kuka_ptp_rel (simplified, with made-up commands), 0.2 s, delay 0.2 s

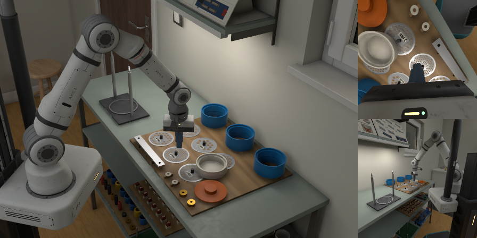R joints -40 28 114 -1 37 -59, 428 310 88, 2 0 -100, -99 -16 -2, 0. Torso joints 531. Base. Camera 764 -1030 1099, -21 81 -54, 97 25 0

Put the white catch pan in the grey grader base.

PTP_REL {A1 1.88, A2 0.31, A3 -1.67, A4 -0.10, A5 1.27, A6 -0.54}
GRIP(28.0)
